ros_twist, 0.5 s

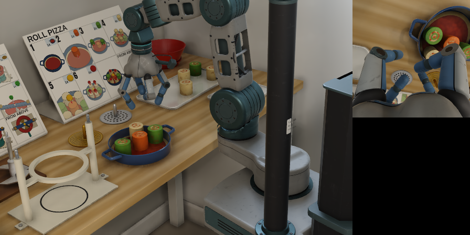R 537 62 98, 1 1 -100, 37 93 1, 59, tips 0 -39 158, 21 0 125, 0 39 158, -21 0 125. Camera -734 980 812, 70 -57 -44, -65 -76 -5

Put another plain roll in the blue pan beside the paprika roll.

twist: {linear: {x: 0.108, y: -0.219, z: 0.006}, angular: {x: 0.00, y: -0.02, z: -0.02}}
gripper: {position: 0.059}
thumb: {thumb_x: 0.000, thumb_y: 0.000, thumb_z: 0.000}
index: {index_x: 0.000, index_y: 0.000, index_z: 0.000}
middle: {middle_x: 0.000, middle_y: 0.000, middle_z: 0.000}
ring: {ring_x: 0.000, ring_y: 0.000, ring_z: 0.000}
